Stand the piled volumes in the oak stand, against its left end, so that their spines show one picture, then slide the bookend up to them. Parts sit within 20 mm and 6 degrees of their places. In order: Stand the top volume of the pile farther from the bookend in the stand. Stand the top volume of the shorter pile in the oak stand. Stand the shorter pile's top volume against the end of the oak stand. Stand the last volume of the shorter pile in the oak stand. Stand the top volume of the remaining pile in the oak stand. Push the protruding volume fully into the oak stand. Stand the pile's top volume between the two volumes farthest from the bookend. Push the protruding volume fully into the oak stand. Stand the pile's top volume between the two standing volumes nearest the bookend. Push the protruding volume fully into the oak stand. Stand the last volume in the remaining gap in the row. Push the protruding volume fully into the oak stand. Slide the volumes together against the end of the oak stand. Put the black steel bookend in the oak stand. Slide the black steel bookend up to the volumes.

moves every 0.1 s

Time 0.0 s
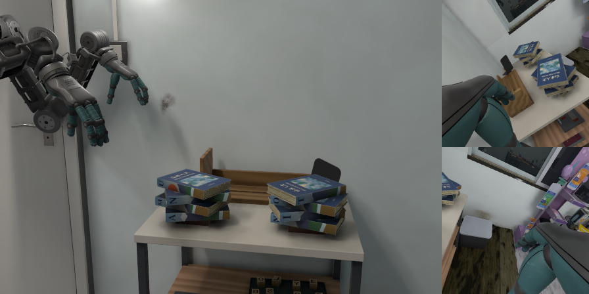C513 R419548489505599509581501442096t515488623i521606624m504606625r487607622e338520431 L417543604500600499402500518096t515512623i521394624m504394625r487393622e340561637

hold
L500501500
L498507499500500501500
L496516499501501503500
L493526498502502505500e483505499
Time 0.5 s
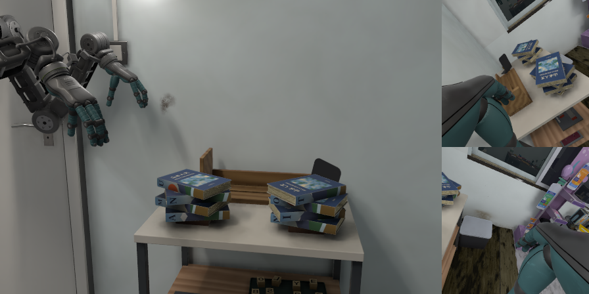C513 R420548489505599509581501442096t515488623i521606624m504606625r487607622e338520431 L416547603498600500402498519096t515512623i521394624m504394625r487393622e337562638

L489536498502503507500e475507498
L483545498502504508500e468508498
L477553498502504509500e461507499
L471559498503504511500e457505499
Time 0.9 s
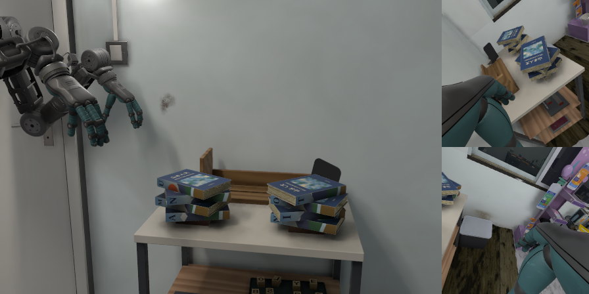C513 R420548489505599509581501442096t515488623i521606624m504606625r487607622e338520431 L411561603490599503403489523096t515512623i521394624m504394625r487393622e327564637

L498501500500500500500
hold
hold
hold
hold
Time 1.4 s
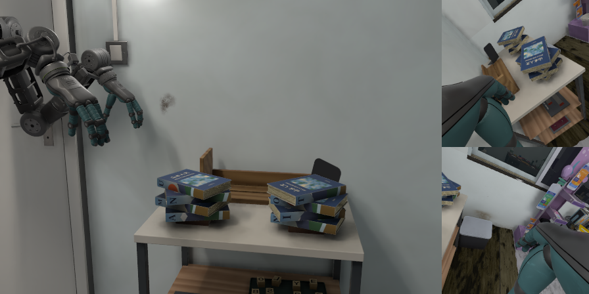C513 R420548489505599509581501442096t515488623i521606624m504606625r487607622e338520431 L411561602490599503403489523096t515512623i521394624m504394625r487393622e327564637

L499499500
L501496499
L503494497
L504493497
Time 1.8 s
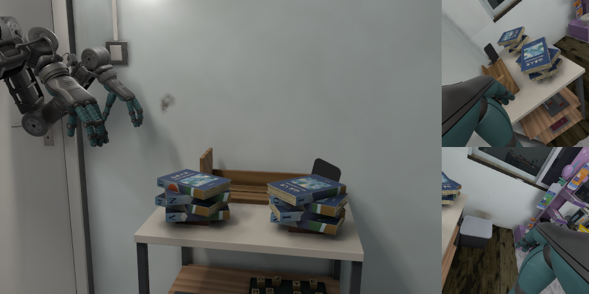C513 R419548489505599509581501442096t515488623i521606624m504606625r487607622e338521431 L412559602490599503403489523096t515512623i521394624m504394625r487393622e330564636

R500500500
hold
hold
hold
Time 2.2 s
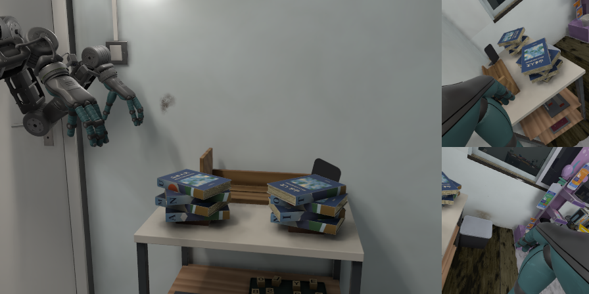C513 R419548489505599509581501442096t515488623i521606624m504606625r487607622e338521431 L412559602490599503403489523096t515512623i521394624m504394625r487393622e331564636

hold
L501498498500500499500e502499503
L504495494499501498500e506495510
L508492490499501496500e511491519
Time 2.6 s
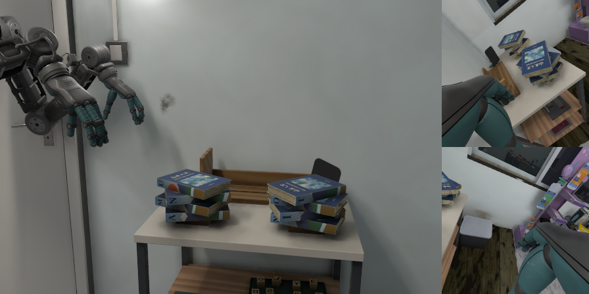C513 R419548489505599509581501442096t515488623i521606624m504606625r487607622e338521431 L413558600491600503403491524096t515512623i521394624m504394625r487393622e332563638

L510490486498502495500e515486526
L509490483497502495500e517481531
L507491484497502496500e518476536
R507500513 L506497519502499500500e495505491
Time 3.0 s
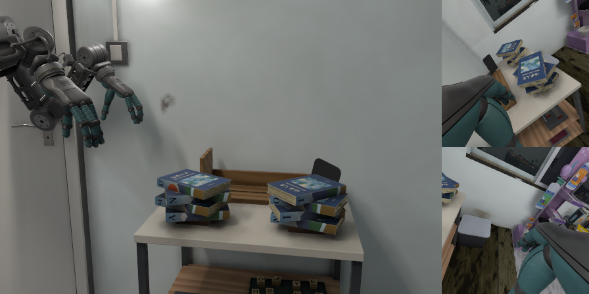C513 R418548487505600509581501442096t515488623i521606624m504606625r487607622e338520430 L414556592495600498404495526096t515512623i521394624m504394625r487393622e336559646

hold
L506499518503499500500e496505494
hold
L502499509501500500500
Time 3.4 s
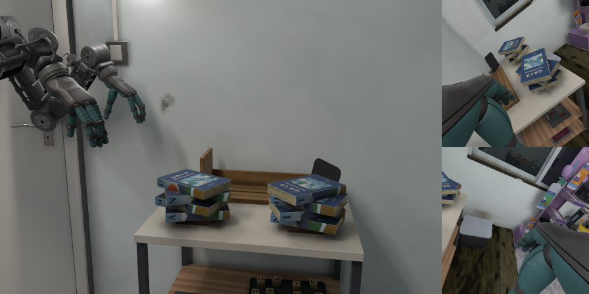C513 R419549489505599509581501442096t515488623i521606624m504606625r487607622e338521431 L415556595494600500403494525096t515512623i521394624m504394625r487393622e335560643

hold
Le499505490
Le498507485
hold
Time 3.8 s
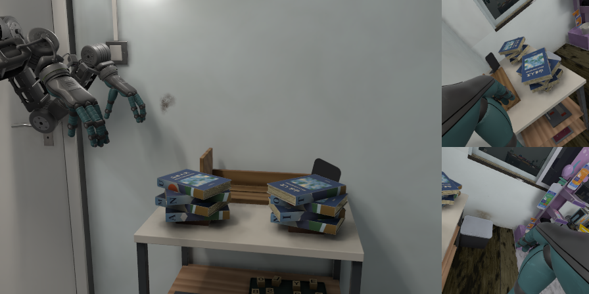C513 R419548490505599509581501442096t515488623i521606624m504606625r487607622e338521431 L415556596495600500403495526096t515512623i521394624m504394625r487393622e335562640

L500500499
hold
hold
hold
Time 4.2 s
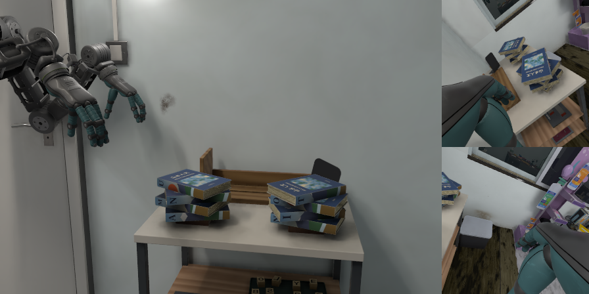C513 R419548489505599509581501442096t515488623i521606624m504606625r487607622e338521431 L415556596495600501403495526096t515512623i521394624m504394625r487393622e335562640

hold
R500497500 L500497500
R500493500e500493500 L500493500e500493499
R500487500e499486500 L500488500e499486500
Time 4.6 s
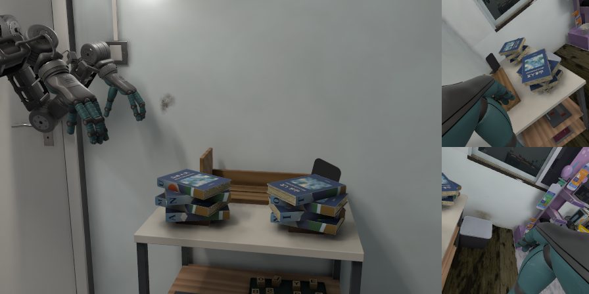C513 R419546489505599509581501442096t515488623i521606624m504606625r487607622e338520431 L415553596495600500403495526096t515512623i521394624m504394625r487393622e335561640

R500483500e499482500 L500483500e498481500
R500480500e500480500 L500479500e500479500
R500475500e501477500 L500475500e503478499
R500474500e501477500 L500475500e504478499
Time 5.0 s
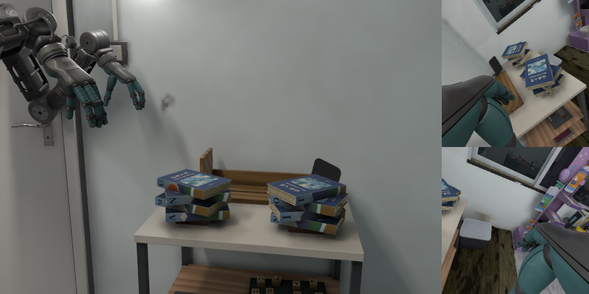C513 R419536489505599509581501442096t515488623i521606624m504606625r487607622e338511431 L415544596495600501403495526096t515512623i521394624m504394625r487393622e335553640

R500476500e501478500 L500476500e503479500
R500480500e500480500 L500480500e501479500
R500481500e500480500 L500481500e500480500
R500481500e500481500 L500481500e499480500
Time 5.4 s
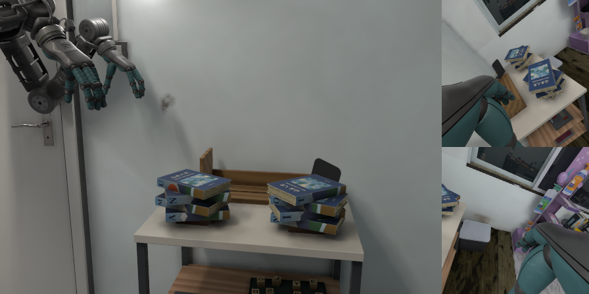C513 R419527489505599509581501442096t515488623i521606624m504606625r487607622e339502431 L415535596495600501403495526096t515512623i521394624m504394625r487393622e336544640

R500480500e500480500 L500480500e500479500
R500481500e500480500 L500480500e499479500
R500480500e500479500 L500480500e500479500
R500480500e500480500 L500480500e500480500
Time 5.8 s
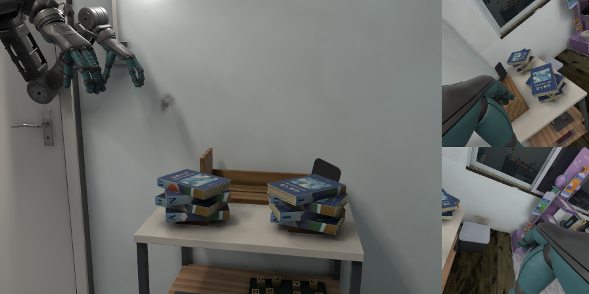C513 R419518489505599509581501442096t515488623i521606624m504606625r487607622e339493431 L415526596495600501403495526096t515512623i521394624m504394625r487393622e336535640

R500479500e500480500 L500479500e501480500
R500480500e500480500 L500480500e500480500
R500480500e500480500 L500480500e500480500
R500481500e499480500 L500481500e499480500
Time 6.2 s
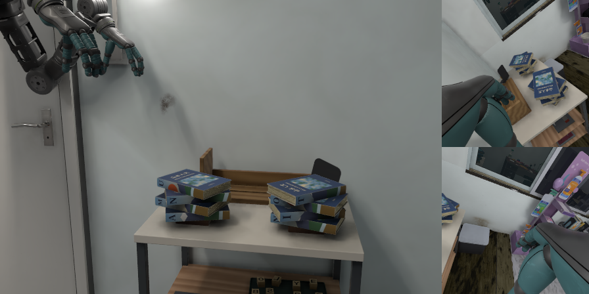C513 R419510489505599509581501442096t515488623i521606624m504606625r487607622e339484431 L415517596495600501403495526096t515512623i521394624m504394625r487393622e336526640

R500479500e500479500 L500479500e500479500
R500479500e500479500 L500480500e499479500
R500480500e500479500 L500480500e500479500
R500481500e500480500 L500481500e500480500
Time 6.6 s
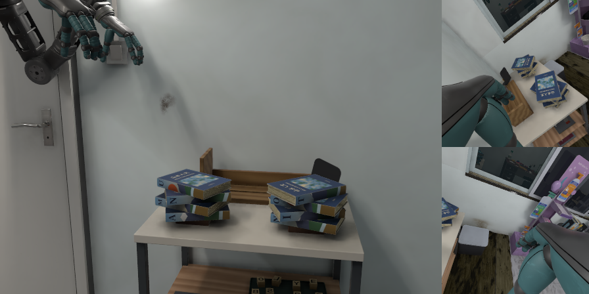C513 R419501489505599509581501442096t515488623i521606624m504606625r487607622e339475431 L415508596495600501403495526096t515512623i521394624m504394625r487393622e336517640

R500480500e500480500 L500480500e500480500
R500479500e500480500 L500479500e500480500
R500481500e499480500 L500481500e499480500
R500486500e498482500 L500485500e496481500
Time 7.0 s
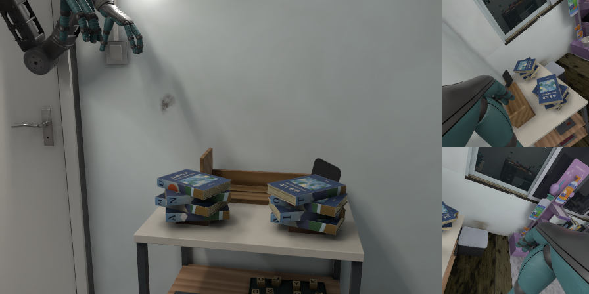C513 R419493489505599509581501442096t515488623i521606624m504606625r487607622e338467431 L415500596495600501403495526096t515512623i521394624m504394625r487393622e336509640

R500491500e498486500 L500491500e495485500
L500496500
R500499500
R500499500
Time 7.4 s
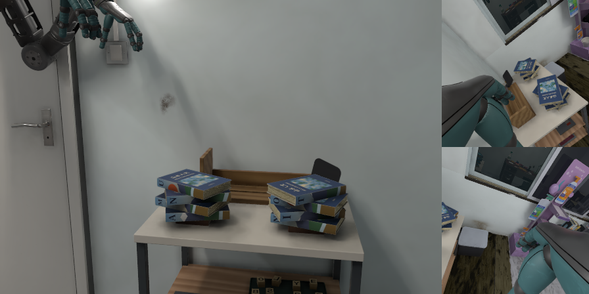C513 R419491489505599509581501442096t515488623i521606624m504606625r487607622e338463431 L415499596494600501403494526096t515512623i521394624m504394625r487393622e334505640

hold
hold
hold
Le499503492
Le498507482
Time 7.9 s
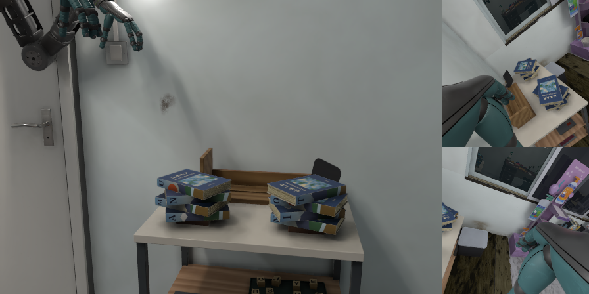C513 R419491489505599509581501442096t515488623i521606624m504606625r487607622e338463431 L415498596495600501403495526096t515512623i521394624m504394625r487393622e334505638

Le497508476
hold
Le499502492
hold
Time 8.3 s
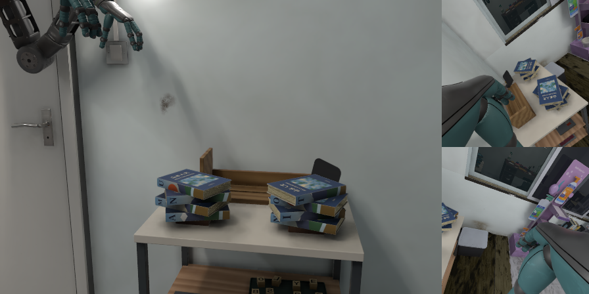C513 R419491489505599509581501442096t515488623i521606624m504606625r487607622e338463431 L415498596495600500403495526096t515512623i521394624m504394625r487393622e333508632

hold
hold
L497507500500500501500
L494515500501501503500
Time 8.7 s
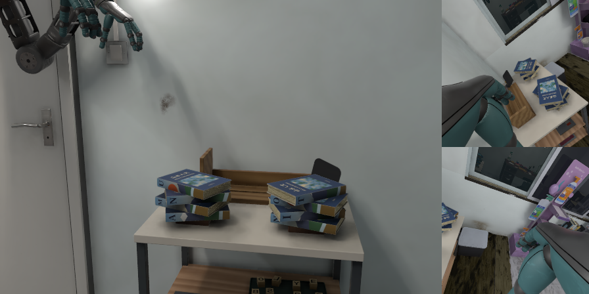C513 R419491489505599509581501442096t515488623i521606624m504606625r487607622e338463431 L415499596494600500403494526096t515512623i521394624m504394625r487393622e332508631

L490521500501501504500
L489524501501501504500
L485531501502502505500
L481536502502502507500
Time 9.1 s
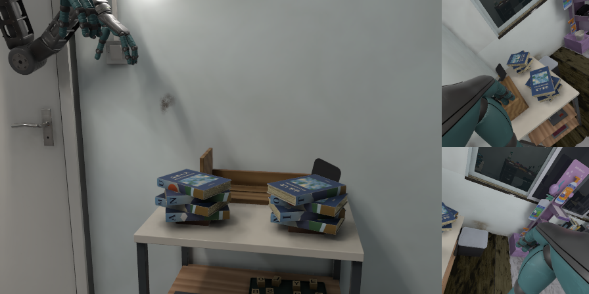C513 R419491489505599509581501442096t515488623i521606624m504606625r487607622e338463431 L410510597488599503405487527096t515512623i521394624m504394625r487393622e324509633

L475542502502503508500
L469548502503503509500
L462551504503504510500
L457552505503504510500
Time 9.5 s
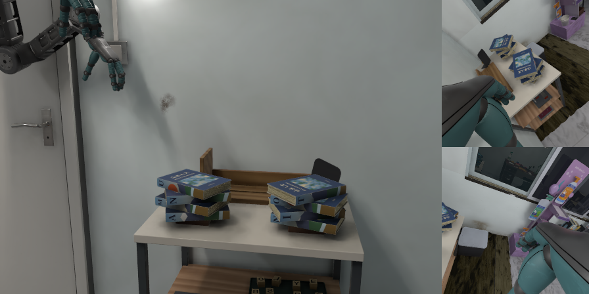C513 R419491489505599509581501442096t515488623i521606624m504606625r487607622e338463431 L396530598475596508409474531096t515512623i521394624m504394625r487393622e309508637

L452551506503504510500
L449549506503504511500
L449544506503504510500
L450538506503503509500
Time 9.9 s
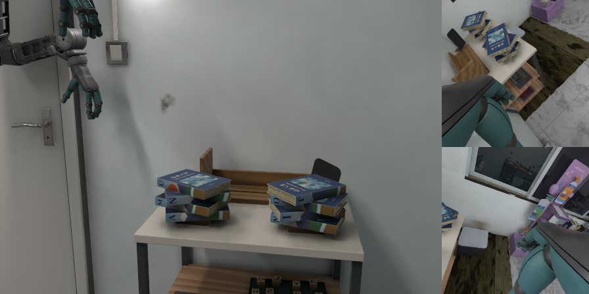C513 R419491489505599509581501442096t515488623i521606624m504606625r487607622e338463431 L374551601461591514416459535096t515512623i521394624m504394625r487393622e292503641

L453531505502503509500
L459526505502503508500e475487503
L466520505501503506500e479489502
L470515503501502505500
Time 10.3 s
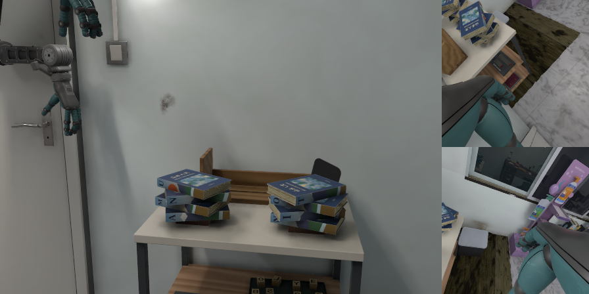C513 R419491489505599509581501442096t515488623i521606624m504606625r487607622e338463431 L357561603453586518422449537096t515512623i521394624m504394625r487393622e280497643

L476511503501501504500
L481509502501501503500
L489505502
hold
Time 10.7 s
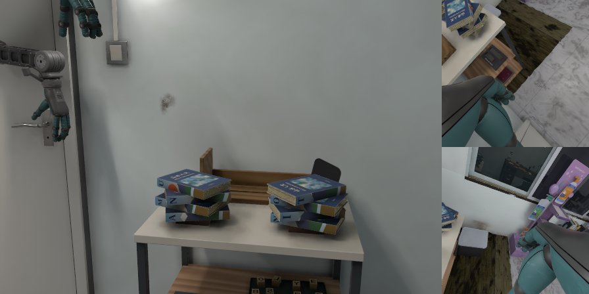C513 R419491489505599509581501442096t515488623i521606624m504606625r487607622e338463431 L347566604448583520425445537096t515512623i521394624m504394625r487393622e276494644

hold
hold
hold
R498503501499499501500
R494512502497496503500
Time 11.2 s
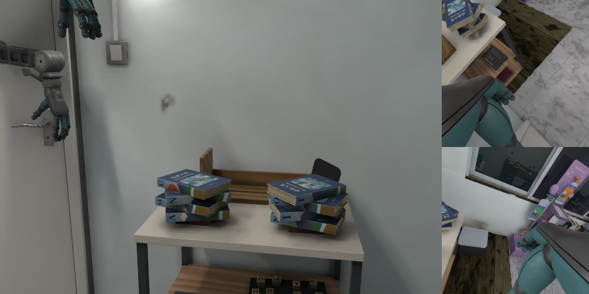C513 R419492490504600508582501443096t515488623i521606624m504606625r487607622e338463431 L347566604448583520425445537096t515512623i521394624m504394625r487393622e276494644

R489525503493491506500
R482538505490486509500
R473549507487482511500e491515503
R464558507484477514500e488519504
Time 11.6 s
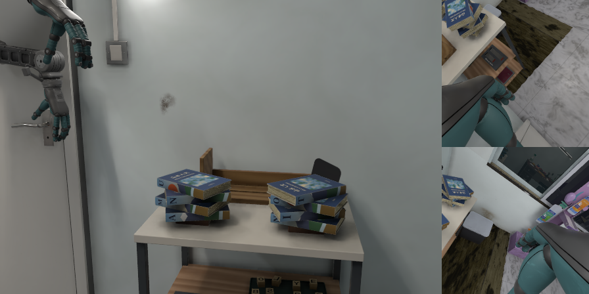C513 R409510491490599491592506462096t515488623i521606624m504606625r487607622e336467431 L347566604448583520425445537096t515512623i521394624m504394625r487393622e276494644

R454565509482472517500e487520504
R445569509482468520500e485520504
R435570509482464522500e482521504
R426568509482460522500e480521504
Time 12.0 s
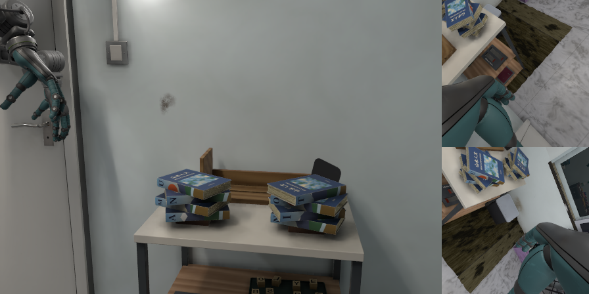C513 R388535493476588460597526499096t515488623i521606624m504606625r487607622e329476433 L347566604448583520425445537096t515512623i521394624m504394625r487393622e276494644

R419564509483458523500e478521505
R413557510485456524500e476520505
R410549510488455524500e475519505
R409540509490455523500e474517504
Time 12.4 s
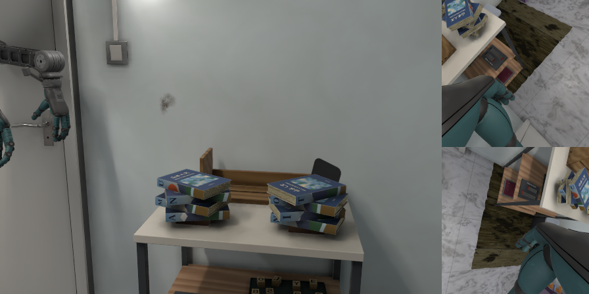C513 R347562496490566426560564549096t515488623i521606624m504606625r487607622e319485435 L347566604448583520425445537096t515512623i521394624m504394625r487393622e276494644

R411530509492456522500e474514504
R415522510495458521500e475512504
R421515509497461518500e477510503
R429509508499465516500e479508503
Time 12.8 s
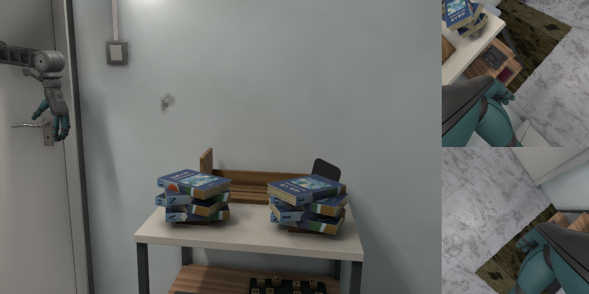C513 R312570500520561424503577563096t515488623i521606624m504606625r487607622e309490437 L347566604448583520425445537096t515512623i521394624m504394625r487393622e276494644

R439504508500470514500e481506502
R450501507501475511500e484505502
R461499505501481508500e488503501
R474498503501488506500e493501501
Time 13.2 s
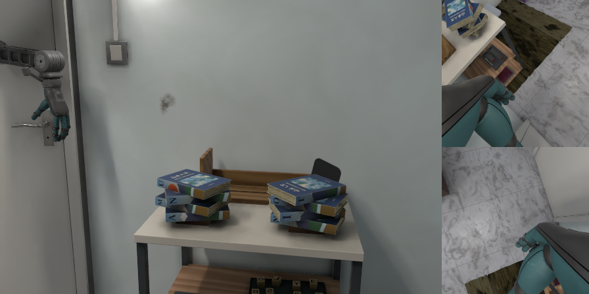C513 R293571503535566434471575559096t515488623i521606624m504606625r487607622e302493438 L347566604448583520425445537096t515512623i521394624m504394625r487393622e276494644

R488499502501494503500e497500500
R497500501500498501500
hold
L500500500
hold
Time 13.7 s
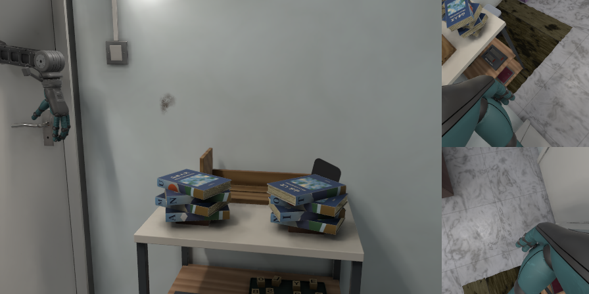C513 R291570503536567435467574558096t515488623i521606624m504606625r487607622e301493438 L347566604448583520425445537096t515512623i521394624m504394625r487393622e276494644

B500500501
B501500505
B503500510
B505500516
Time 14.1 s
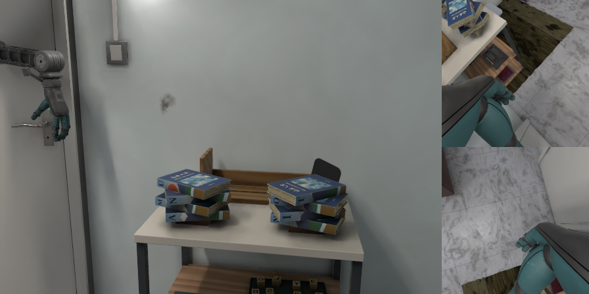C513 R292570503537567436466574558096t515488623i521606624m504606625r487607622e303493438 L347566605448583519425445536096t515512623i521394624m504394625r487393622e275494644

B507500521
B509500527
B511499533
B513499539
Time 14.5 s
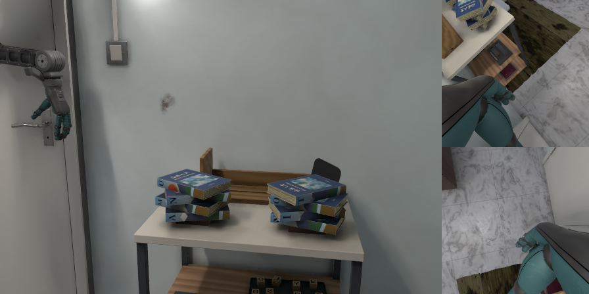C513 R301570502543567439461574554096t515488623i521606624m504606625r487607622e316493439 L346566608447583514422445529096t515512623i521394624m504394625r487393622e272494641

R500500499 B515499543
B517498548
B520497553
B522495558
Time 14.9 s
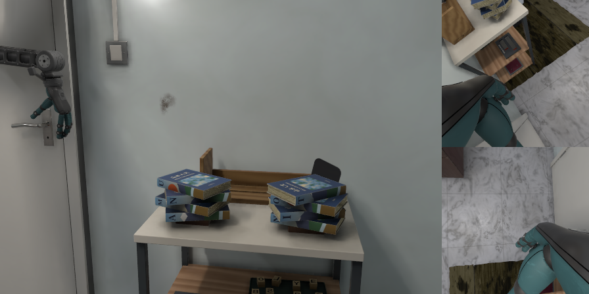C513 R314570502550567445455574549096t515488623i521606624m504606625r487607622e339493441 L345566613445583507419445519096t515512623i521394624m504394625r487393622e267494636

B525494562
B527492566
B529490570
B531488573
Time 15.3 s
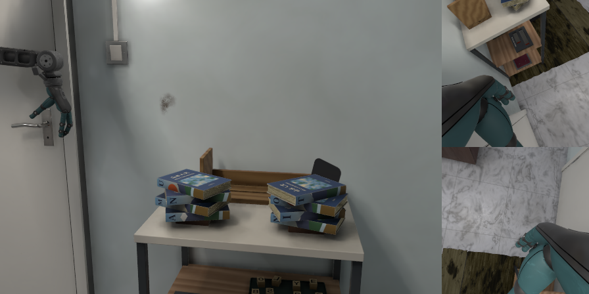C513 R335570502560567456446574539096t515488623i521606624m504606625r487607622e371493447 L344566617445583496416445503096t515512623i521394624m504394625r487393622e263494624

B533485576
B534482579
B534479581
B534476583
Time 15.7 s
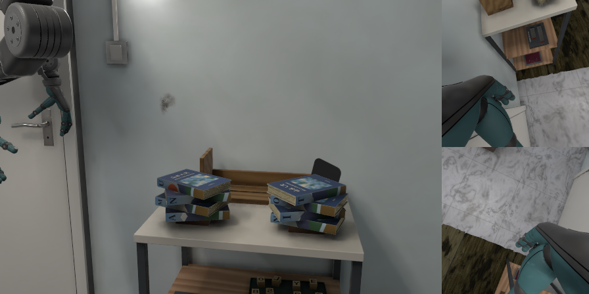C513 R365570505570567474438574524096t515488623i521606624m504606625r487607622e410493460 L343566619448583482419445481096t515512623i521394624m504394625r487393622e262494606

B534473584
B533470586
B532467587
B530465587
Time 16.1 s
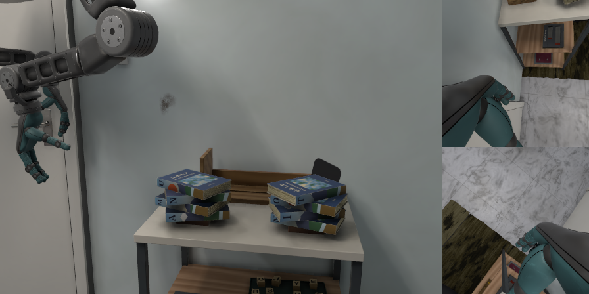C513 R394570510574567492434574507096t515488623i521606624m504606625r487607622e448493478 L343566615454583469426445460096t515512623i521394624m504394625r487393622e268494583

B528464586
B525462586
B521461586
B519461585
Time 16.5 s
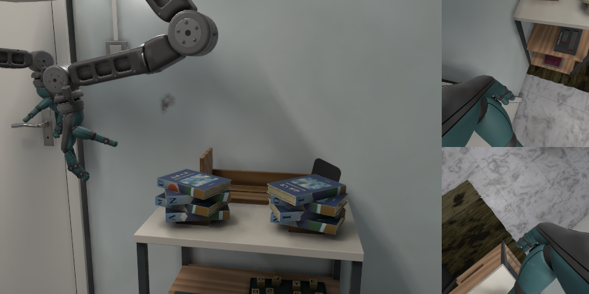C513 R417570517574567509434574492096t515488623i521606624m504606625r487607622e480493501 L344566607462583460437445445096t515512623i521394624m504394625r487393622e280494556

B516461583
B512462580
B510463578
B507465575
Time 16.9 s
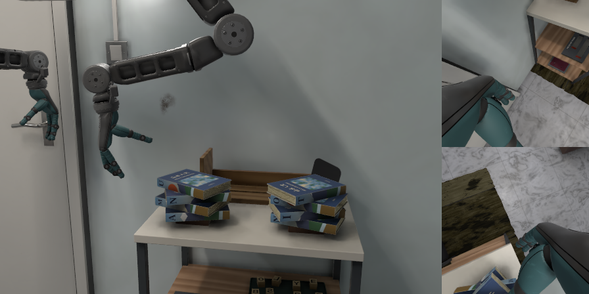C513 R438570525569567527438574476096t515488623i521606624m504606625r487607622e503493526 L346566595473583452452445431096t515512623i521394624m504394625r487393622e296494530

B504467573
B503470569
B501472565
B499474561
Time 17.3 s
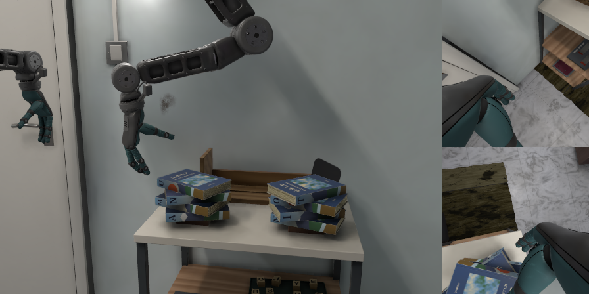C513 R452570534562567541444575464096t515488623i521606624m504606625r487607622e516493547 L348566583484584447468445423096t515512623i521394624m504394625r487393622e312494509

B499477557
B498480553
B497483548
B497485542
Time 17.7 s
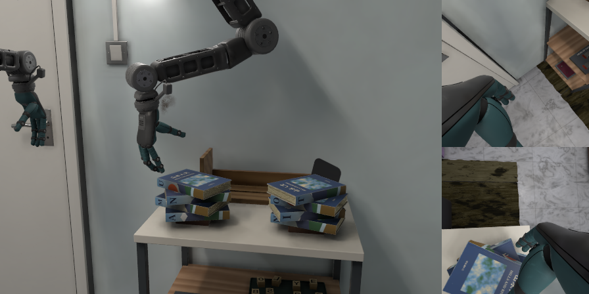C513 R461570540554567551451574454096t515488623i521606624m504606625r487607622e521493564 L349566570493583445482445419096t515512623i521394624m504394625r487393622e326494493

B497487537
B497490532
B498492526
B498494520
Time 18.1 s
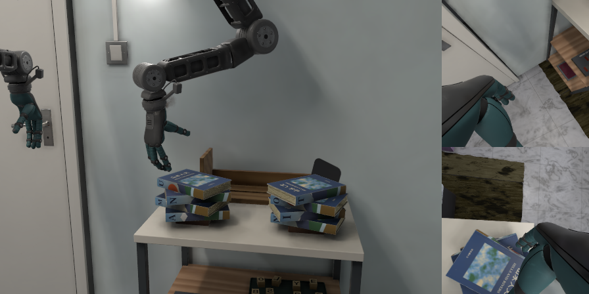C513 R464570544549567556456574450096t515488623i521606624m504606625r487607622e522493574 L350566564498583445489445417096t515512623i521394624m504394625r487393622e335494484

B498495515
B499497509
hold
hold
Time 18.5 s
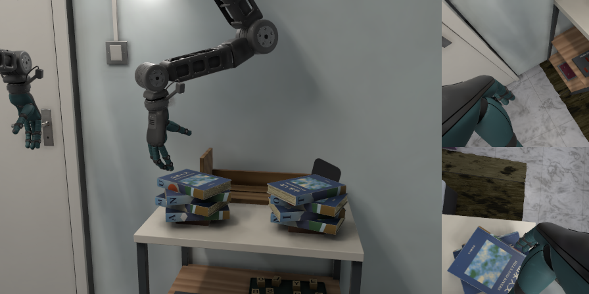C513 R465570545548567557457574449096t515488623i521606624m504606625r487607622e522493577 L351566562499583445491445417096t515512623i521394624m504394625r487393622e338494481

hold
hold
hold
R503501500t500506501i500494501m500493500r500493500
R507502499t500512501i500488501m500488500r500488500
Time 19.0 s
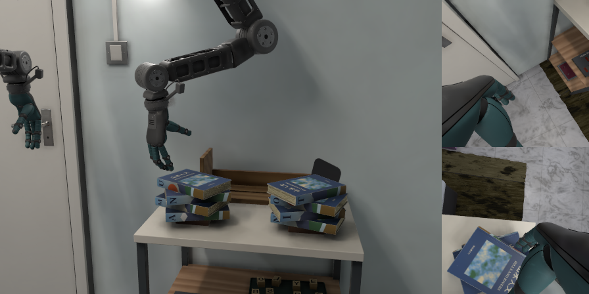C513 R465571545548567557457574449096t515489623i521604625m504605625r488605622e523492577 L351566562499583445491445417096t515512623i521394624m504394625r487393622e338494481

R513503498t500512501i500486501m500488500r500488500
R518504498t500513500i500488500m500488500r500488500
R523505498t500512500i500489500m500488500r500488500
R526505497500499500500t500512500i500489500m500488500r500488500
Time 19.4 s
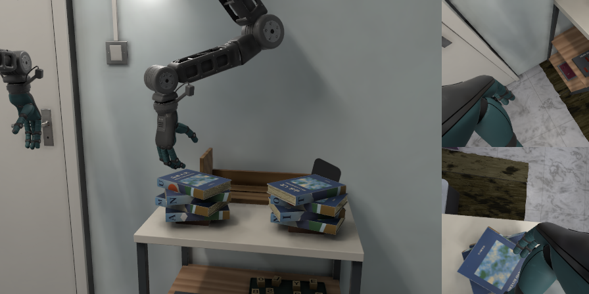C513 R473572544548567557457574449067t515506624i521587626m504588625r488588622e528489576 L351566562499583445491445417096t515512623i521394624m504394625r487393622e338494481

R528506497t500512500i500489500m500488500r500488500
R528506497t500505500i500498500m500499500r500495500
R527506497t501516498i500493499m500496499r500495500
R527506496t500499500i500499500m500499500r500498500
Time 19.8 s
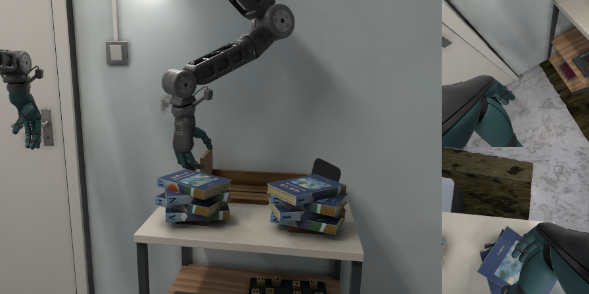C513 R484575543548567557457574449047t515518624i521578625m504581625r488578622e535482575 L351566562499583445491445417096t515512623i521394624m504394625r487393622e338494481

R528506497t501510498i500491499m500494499
R528506498500499500500t499496500i500500501m500497500e516484491
R527506497t500498500i500501500
R527506497t499495501
